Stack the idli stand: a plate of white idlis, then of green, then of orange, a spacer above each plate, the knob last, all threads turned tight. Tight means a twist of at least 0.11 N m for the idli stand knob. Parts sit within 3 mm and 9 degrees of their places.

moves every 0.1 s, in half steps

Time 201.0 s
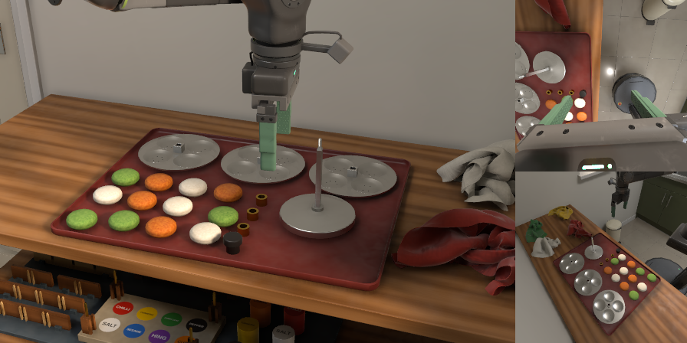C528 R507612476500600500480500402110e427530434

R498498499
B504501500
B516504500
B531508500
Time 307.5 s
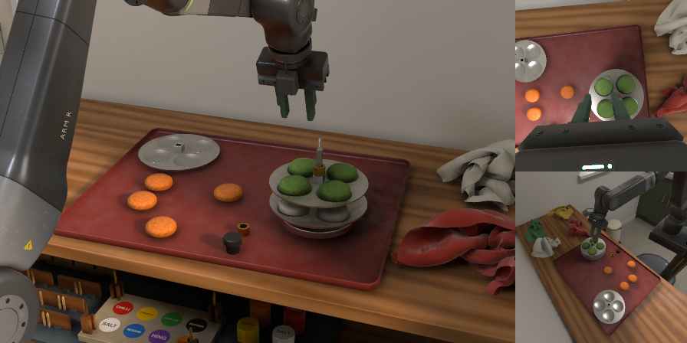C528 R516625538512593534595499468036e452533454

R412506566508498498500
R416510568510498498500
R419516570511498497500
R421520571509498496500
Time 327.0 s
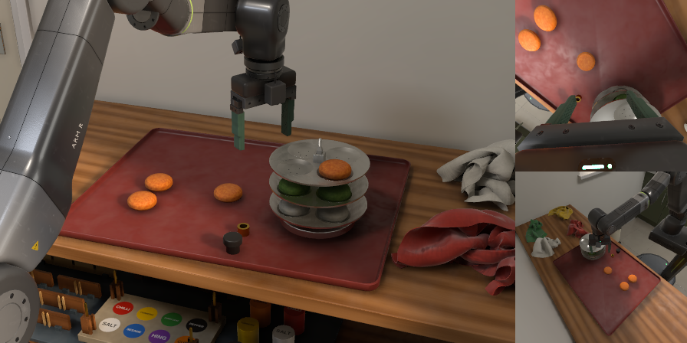C528 R500642544499600502583500556094e452548472

R434574526498512499500
R442582519498514499500
R451582515498514499500
R468564508
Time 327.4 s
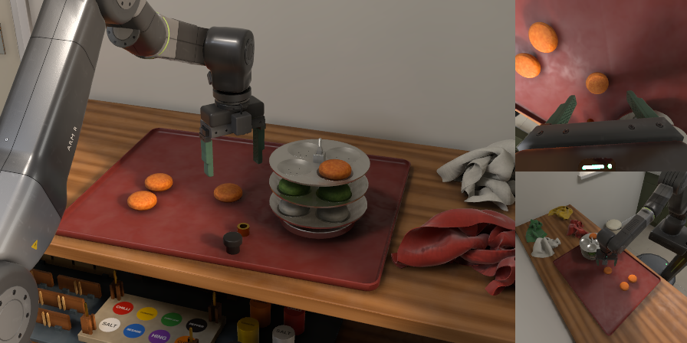C528 R487660549500600500588500548094e447554480

R485542503500504500500
R494520499
hold
hold
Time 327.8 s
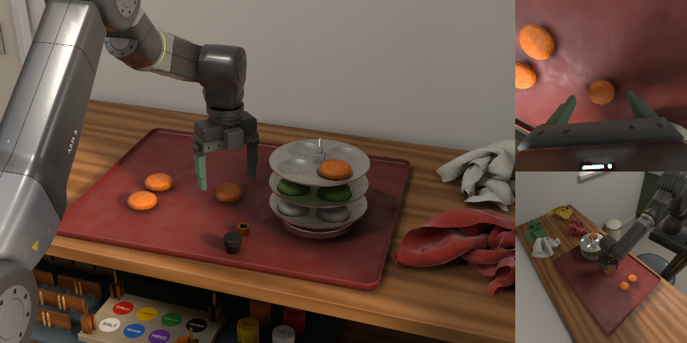C528 R485666550500600500589500546094e447556482

R501498498
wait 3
R502498496
hold
hold
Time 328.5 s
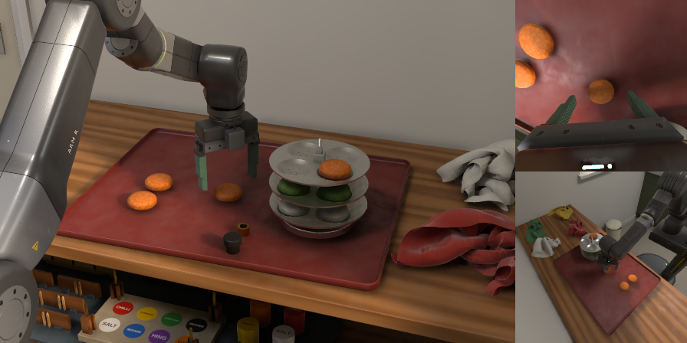C528 R486666550500600500589500546094e447556482

hold
R500512500
R500526500501502498466
R501530498
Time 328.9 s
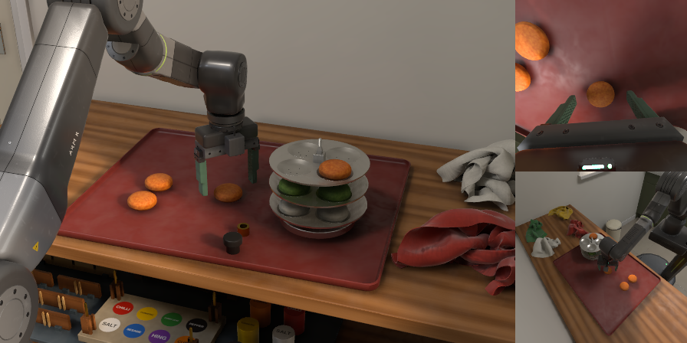C528 R486670550500600500589500546094e447558483

R499526497500500500500
R499516497
hold
hold
hold
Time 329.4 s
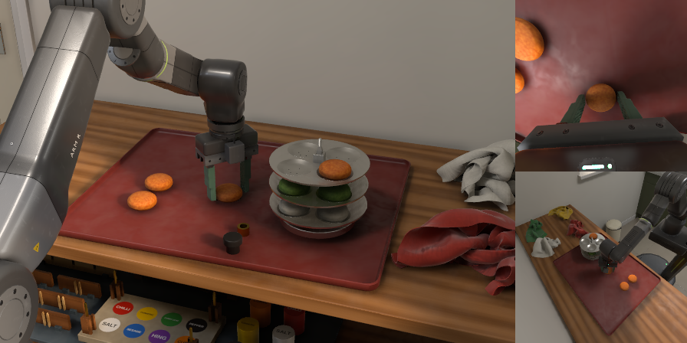C528 R486673550500600500589500546060e447560485

hold
R501500498500500500497
R501500498500500500496
hold
R498498499500500500497
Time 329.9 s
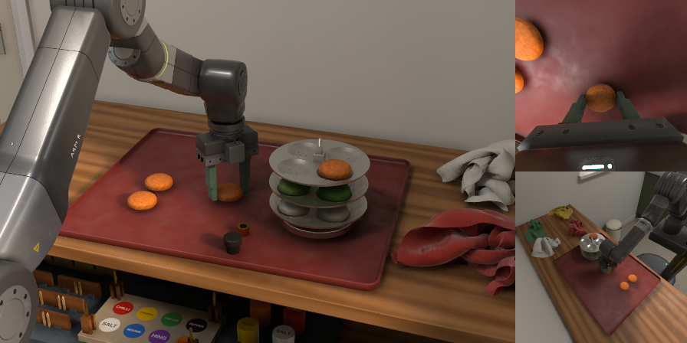C528 R486673550500600500589500546055e448560485

hold
hold
R501488498
R502472496502500501497
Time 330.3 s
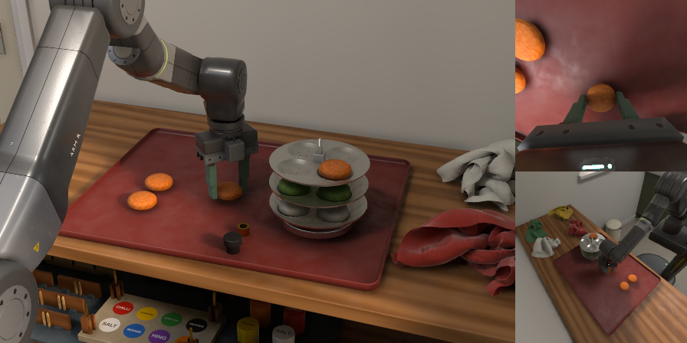C528 R486671550500600500589500546054e447559484

R507450495500500500496
R517428493500500500508
R533414493500500500500
R547410489
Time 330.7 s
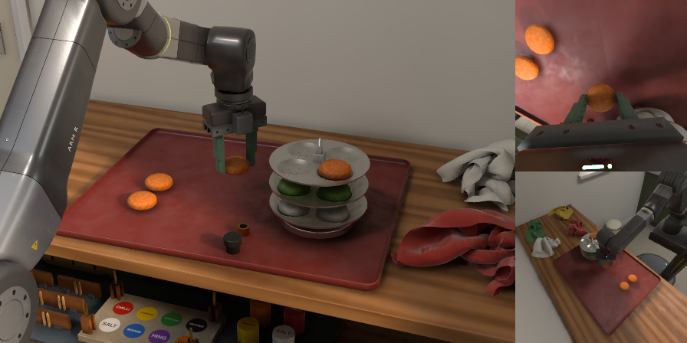C528 R491655549500600500589500546053e448553479

R557412487498500499500
R562416486
R574432481
R588456472
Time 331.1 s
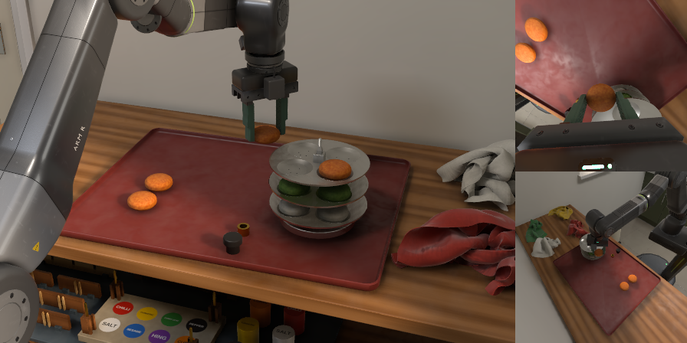C528 R506639545500600499589500546053e454550474

R589482469
R581502468502500501500
R558514477
R526524489
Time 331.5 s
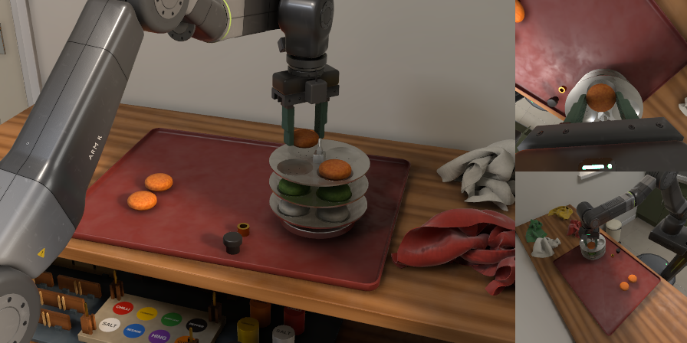C528 R522640540499600500589500546053e463554473

R505524496
hold
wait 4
R498498499
hold
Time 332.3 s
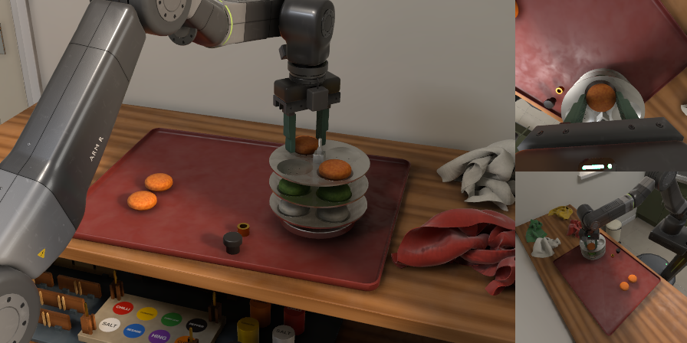C528 R522642540500600500589500546053e464555473

hold
R498502499
R498504499501500498510
hold
R496498498
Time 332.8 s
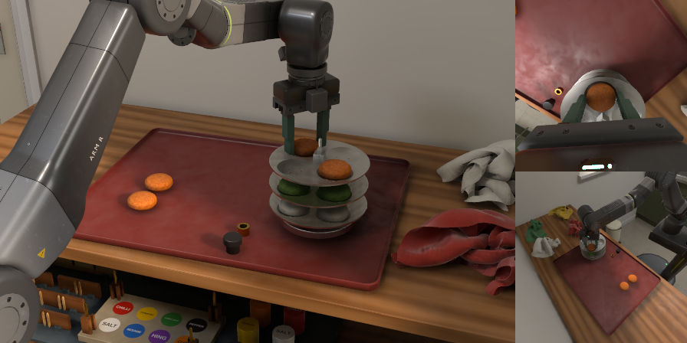C528 R522643540501600500589499546063e463555473

hold
R498496499
R498484499
R491472500500504500505
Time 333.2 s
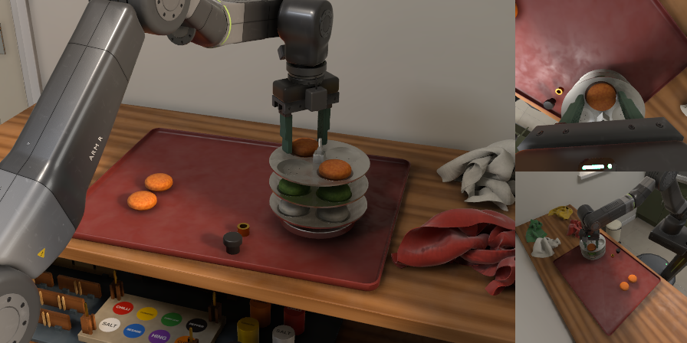C528 R522642540501600500589500546063e463554473

R467466507500518500500
R441470516500532500511
R417484524498546499500
R402500527497558501505
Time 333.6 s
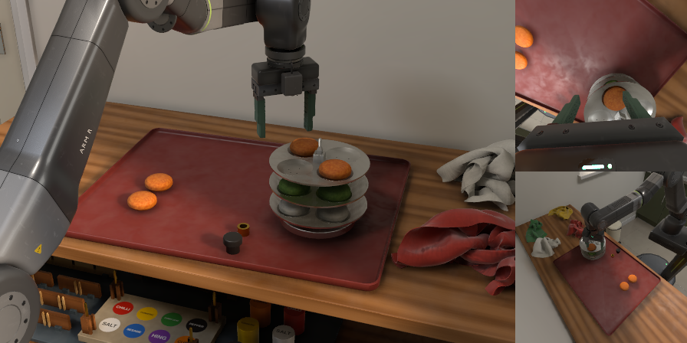C528 R510636543501600500597499524079e456550473

R396518528499562502500
R399530527500562500504
R402538527500564500500
R403542525502564501503
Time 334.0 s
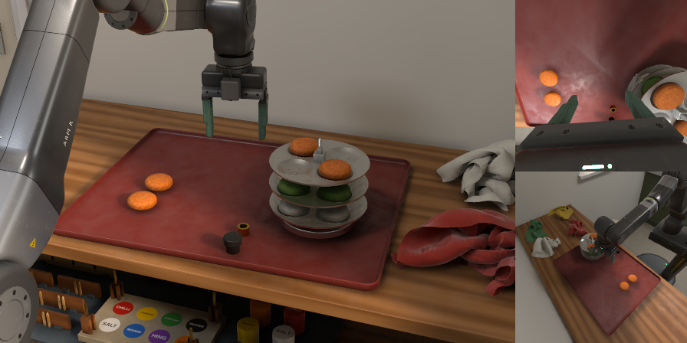C528 R487642550500600499597499476088e445549476

R404544526502562501500
R404544526502562501503
R407546525501562498500
R410548524501560498500
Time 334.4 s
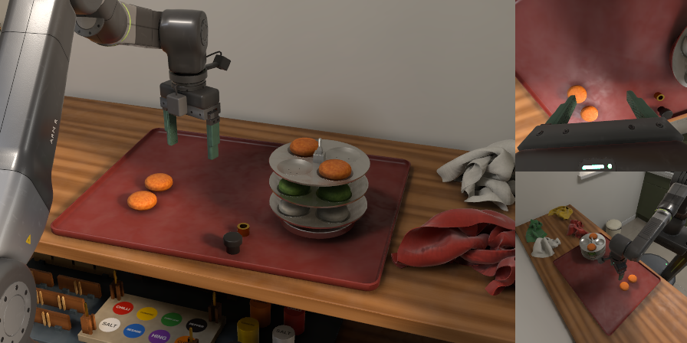C528 R466653556500600499575499434094e435551480

R417550524502556501500
R429550519502548501500
R453542511502532501500
R479532505500516500500
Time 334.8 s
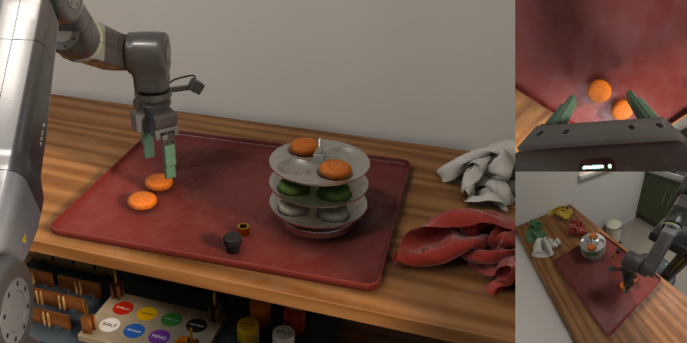C528 R451664561501600500548500412094e428555485

R496516500
R499504497
hold
hold
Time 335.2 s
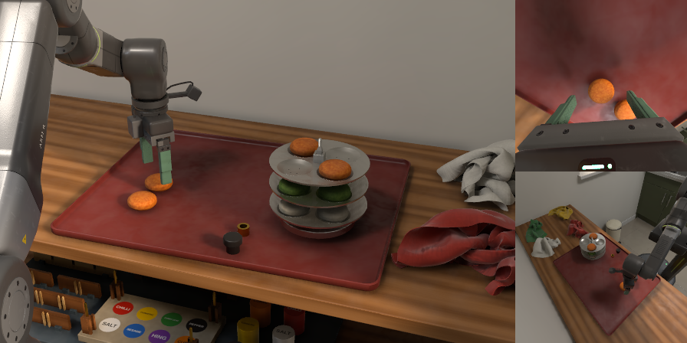C528 R450666561501600500546499411094e427557486

hold
hold
R504498497
R505498498
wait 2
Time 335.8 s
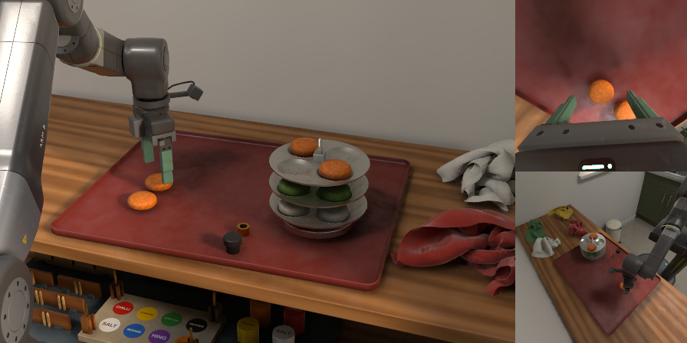C528 R450666561501600500546499411094e428557486

hold
R501512498502500501500
R501526498502500501466
R501530498
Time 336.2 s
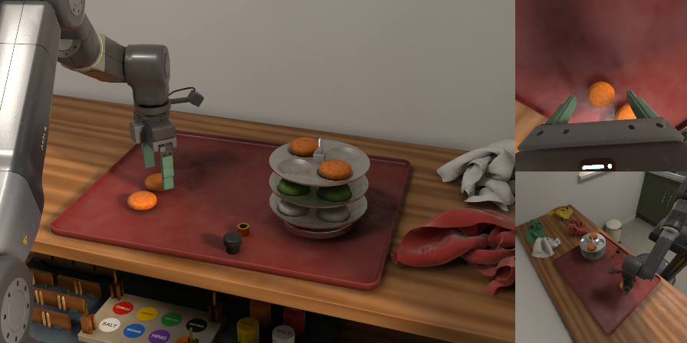C528 R450670561500600500546500411094e428558487

R501526498
R500516496
hold
R501498498
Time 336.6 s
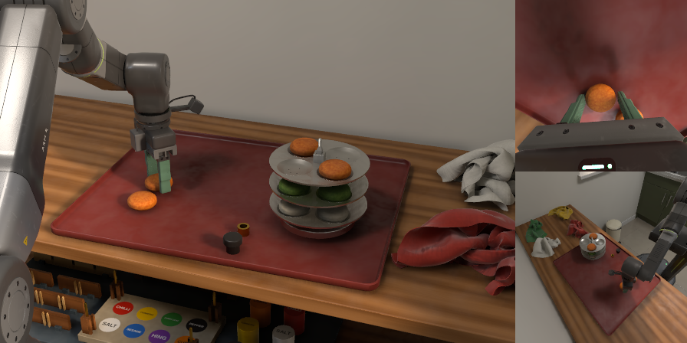C528 R450673561500600500546500411060e428560488

hold
hold
hold
R501498498500500500497
R501498498500500500496
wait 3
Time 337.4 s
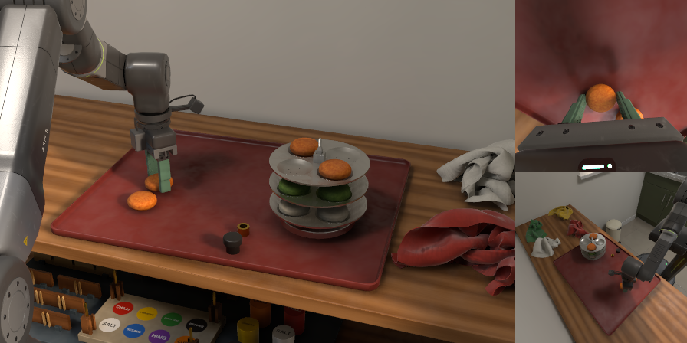C528 R450673561500600500546500411056e428560489

R501498498502500501497
hold
hold
R499490497
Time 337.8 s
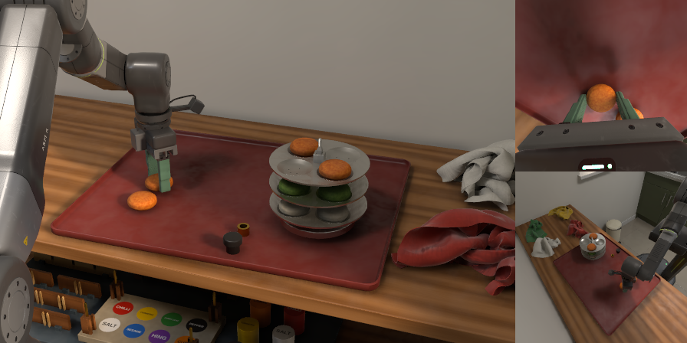C528 R450673561500600501546501411054e428560488

R499472497
R512454495500500500497
R530440491500500500496
R552436487500500500508
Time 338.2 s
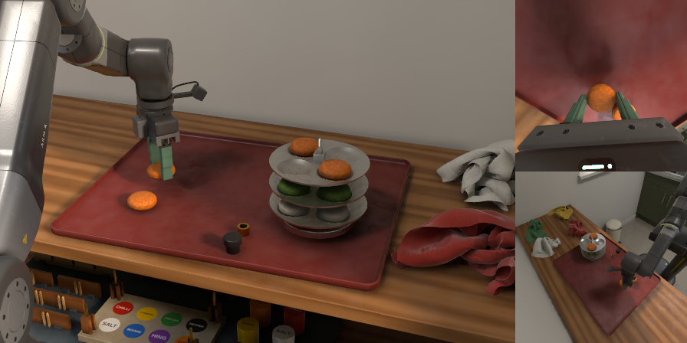C528 R453664560500600501546501411053e429555485

R576442482
R593448479
R598452478501498498500
R598452478
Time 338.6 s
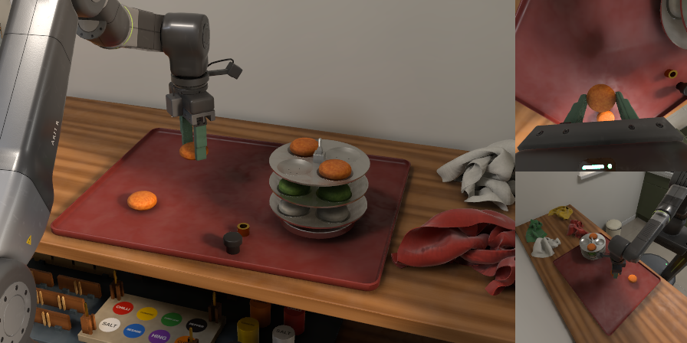C528 R472652556500600501547501412053e438551480

R598454478
R598456478501500498500
R598458478
R598458478499498497500
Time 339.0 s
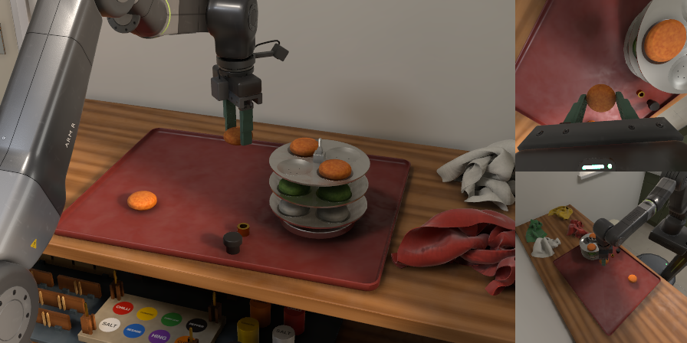C528 R494642552501600502547501412053e448550476

R598460478499498497500
R599464476
R602470475502500496500
R602482471
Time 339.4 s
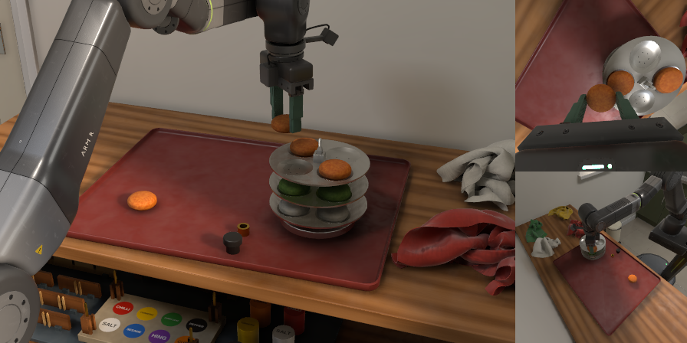C528 R516634547503600502548500412053e459554475

R601496464
R592510456500502500500
R571524447497504505500
R545532454497504505500
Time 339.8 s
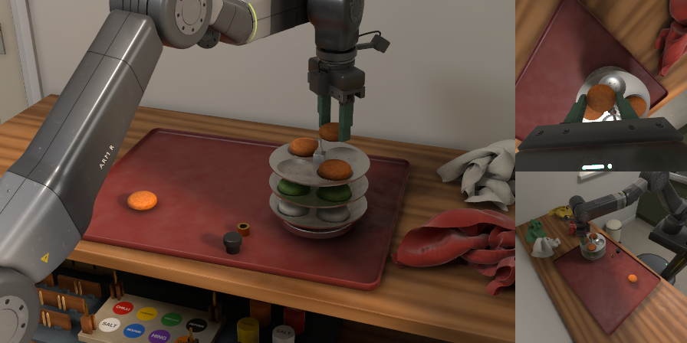C528 R536636538501600501547500412053e471560473

R519536474498502504500
R500526491
R496512498
hold
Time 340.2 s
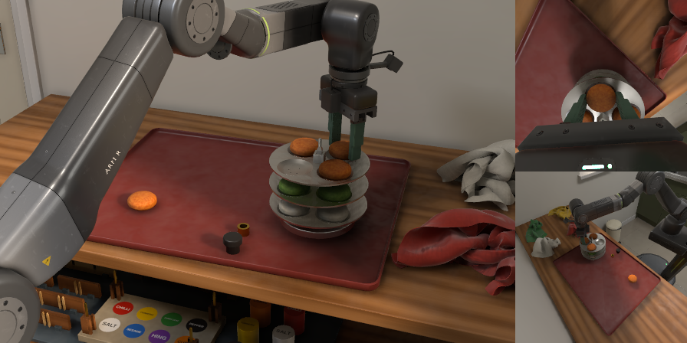C528 R539642534499600500546500411053e474561472

hold
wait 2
R496498500
R494498499
hold
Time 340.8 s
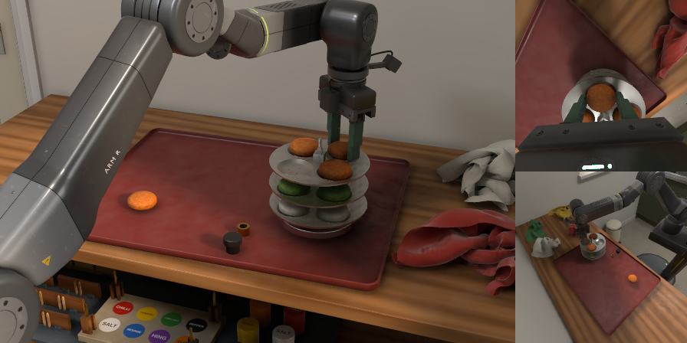C528 R539642535500600500546500411053e473561472

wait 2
R498500499
R498504499500500500510
hold
R499500497
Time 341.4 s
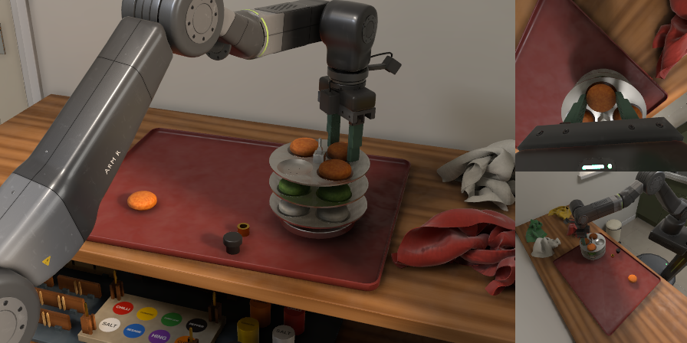C528 R539643535499600500546500411053e473561473

hold
hold
hold
R498494499
R496482498
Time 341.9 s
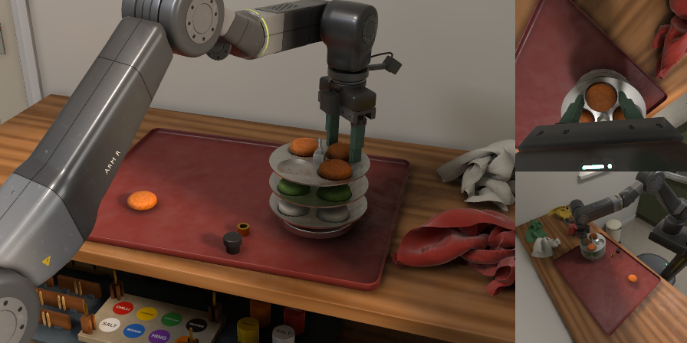C528 R539643535499600500546500411063e473561473

R489468494501502498505
R464462487501504498500
R436462479500506500514
R414478479500508500500
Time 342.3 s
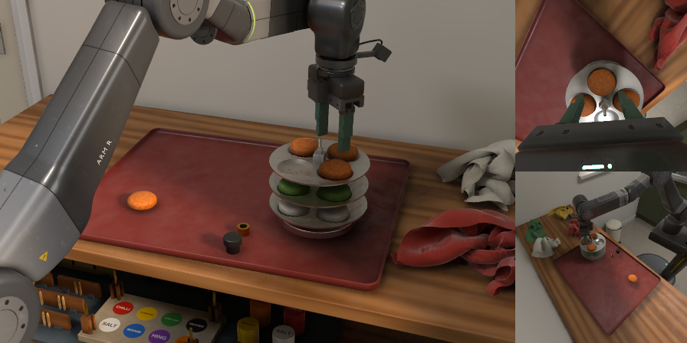C528 R531636532500600501543500410063e468553469

R402496484500508500519
R398508495
R398514504500502500516
R400520510
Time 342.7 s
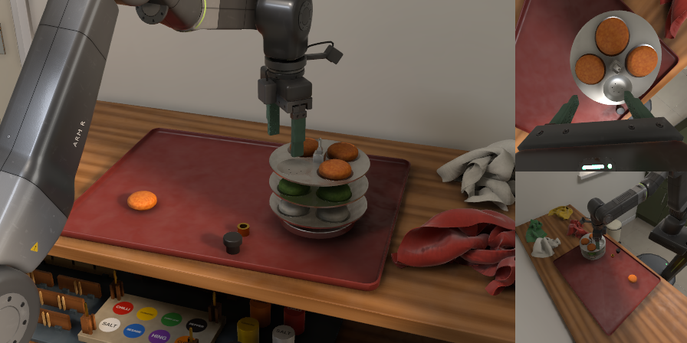C528 R509637531500600501540500408085e455542465

R400522512499500502503
R404526514499498502500
R406530515500496500500
R406532515
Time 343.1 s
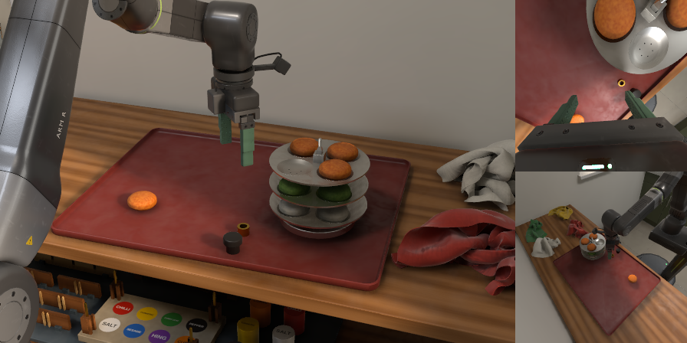C528 R488643535500600500541500409088e445539466

R406534515500496500505
R407536516
R407538516502496501500
R407538516
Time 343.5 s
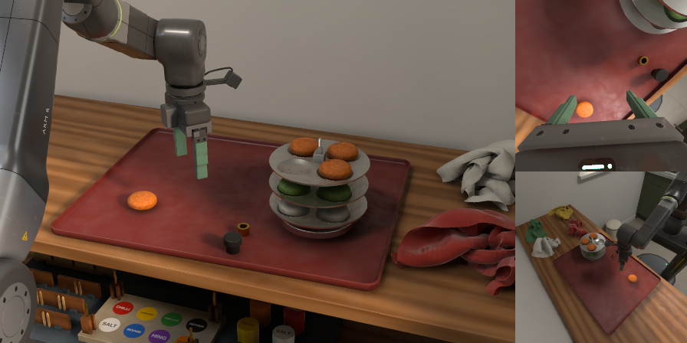C528 R467652539501600500543500410093e435540469

R410540515499496502503
R415542515
R423544513500498500500
R446540507502498501500
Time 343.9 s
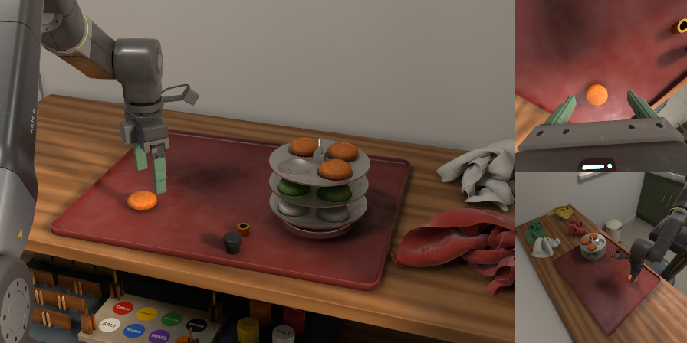C528 R448661542501600500545499411096e426543474

R474532502
R493516501
hold
hold
R502498496
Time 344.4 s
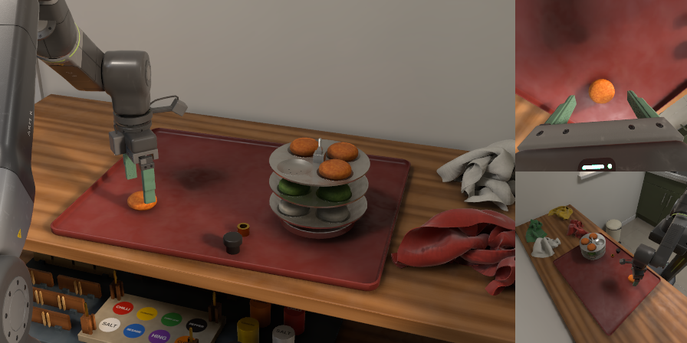C528 R444666543500600500546500411096e424545476

hold
R501506498
R501518498
R501528498500498500464
R501530498
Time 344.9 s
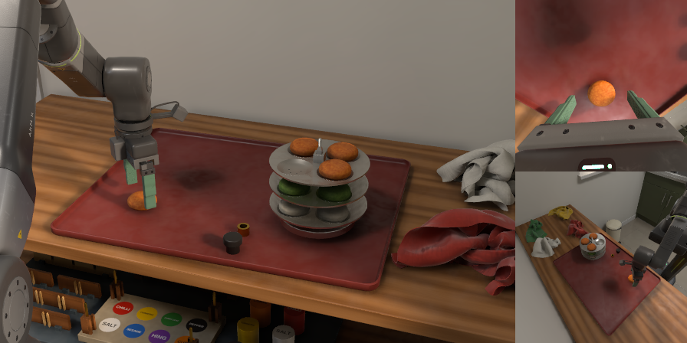C528 R444670543500600500546500411096e425547478

R502522496
hold
R501500498
hold
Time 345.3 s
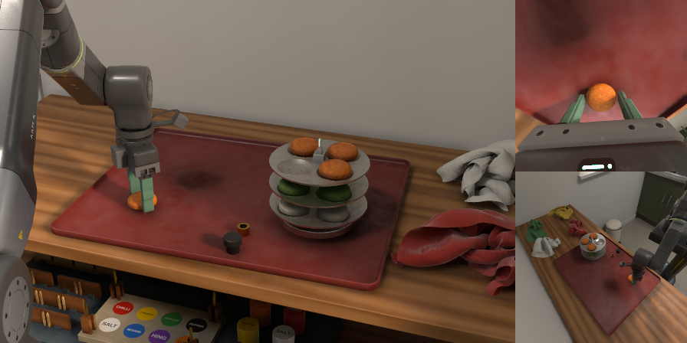C528 R444673543500600500546500411060e425549480

hold
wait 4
R504500497
hold
hold
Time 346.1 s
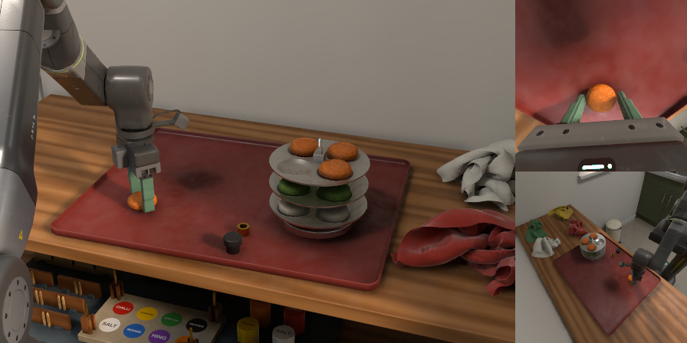C528 R445673543500600500546500411060e425549480

hold
R501498498500500500497
hold
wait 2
R501498498500500500497
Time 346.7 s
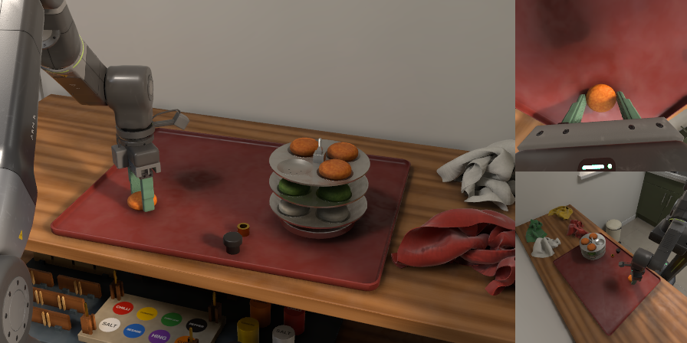C528 R445673543500600500546500411055e425549480

hold
R501500498500500500497
hold
R501490498
R501476498
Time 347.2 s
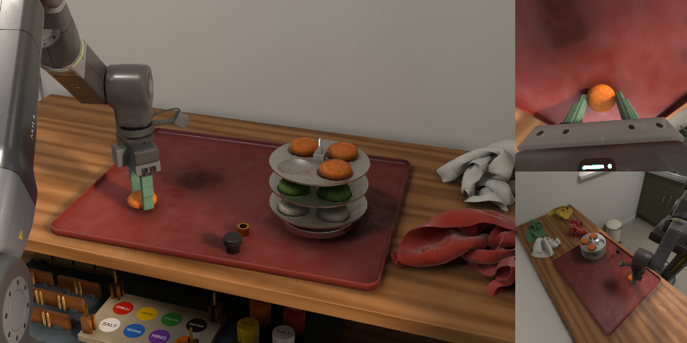C528 R445671543500600500546500411053e425548479

R507458495
R519444490
R542440486
R568446480
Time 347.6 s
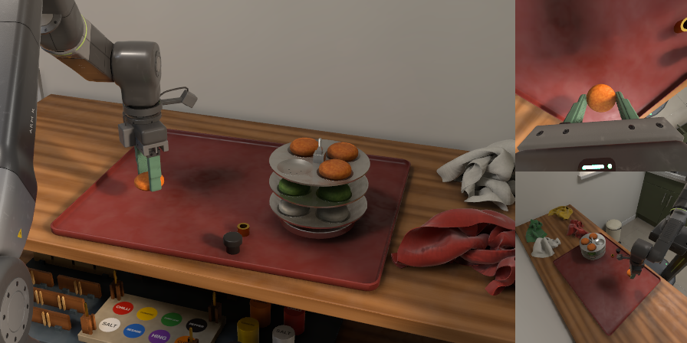C528 R451660541500600500546500411053e427543474

R584450475
R588454475
R589458473
R591458474
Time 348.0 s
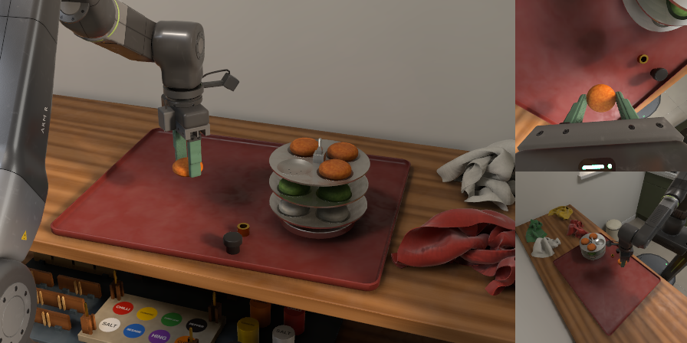C528 R471650535500600500546500411053e436539467

R592458472
R590460471
R590462471
R591464474
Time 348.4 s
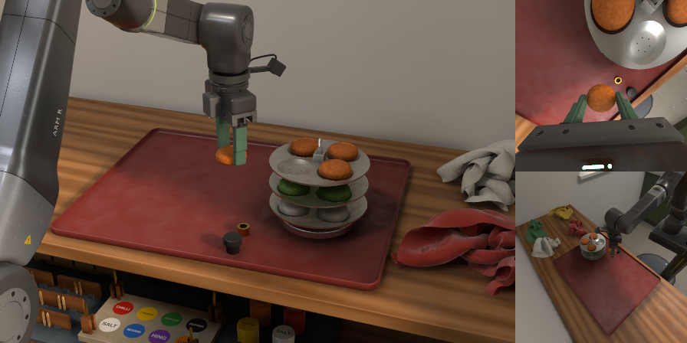C528 R491641530500600500546500411053e445537463

R594470473
R595478471
R588488475
R578502478
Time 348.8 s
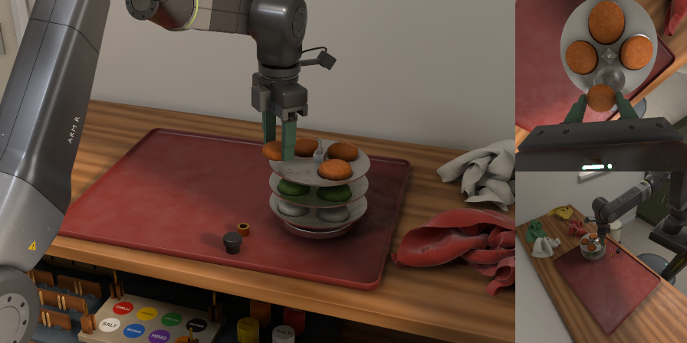C528 R511638524500600500546500411053e455539461

R556516485
R525524491
R505522496
R498510499
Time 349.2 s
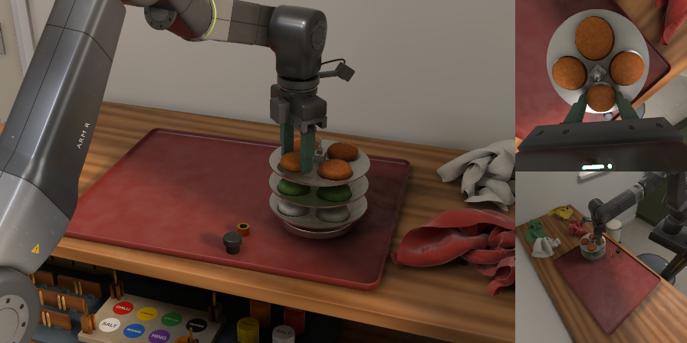C528 R517642523500600500546500411053e459543462

hold
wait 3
R496498498
hold
hold
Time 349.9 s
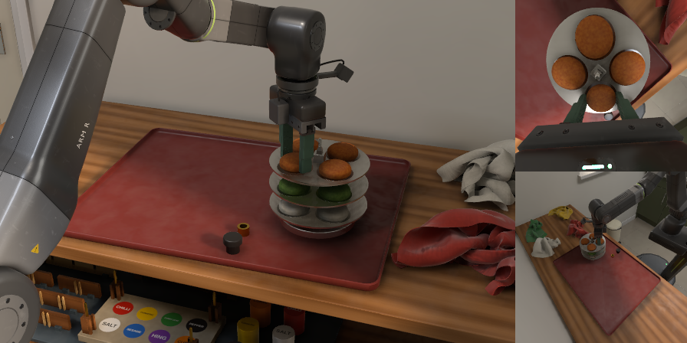C528 R517642523500600500546500411053e459543462

R498498499
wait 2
R499502497500502500500
R499504497500502500510
hold
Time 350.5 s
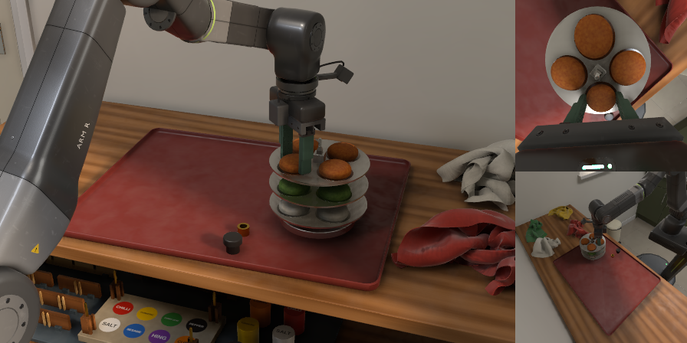C528 R517643523500600500545500411053e459543463

R498500499
hold
R498498499
R499486497
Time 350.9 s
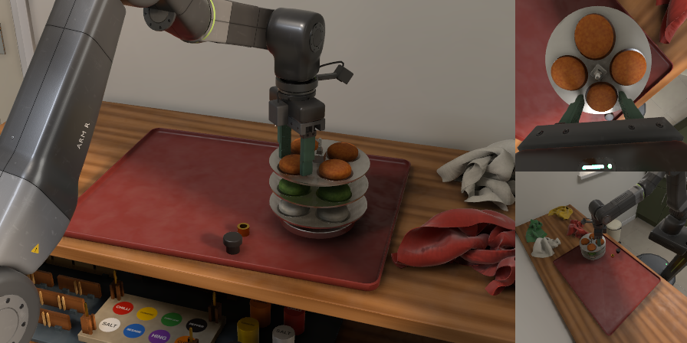C528 R516643523500600500546500411063e459543463

R493474496500500500497
R470474484499504502500
R447484476498508504500
R433508473498508504497
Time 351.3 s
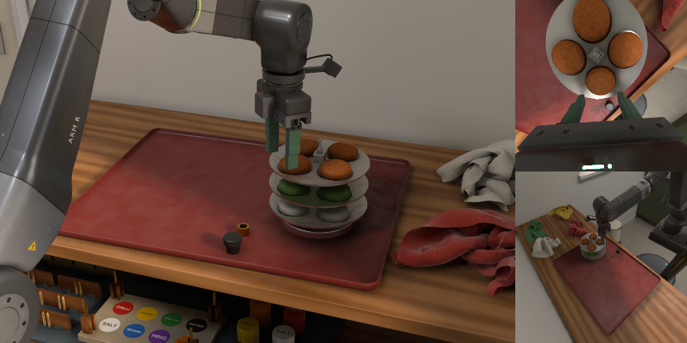C528 R509639520498600499542500409057e455538459

R430536478498504504500
R440562488499500502497
R457580495501496498500
R467586498502494496497
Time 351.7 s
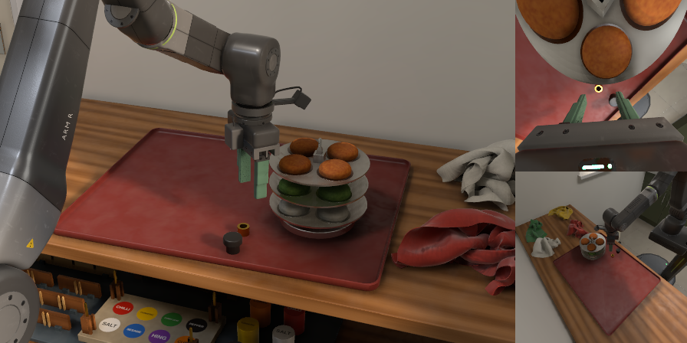C528 R497654518498600499543499410051e451538461

R473582499502494496500
R482562499502496496497
R491538500503498499500
R495516497502498501497
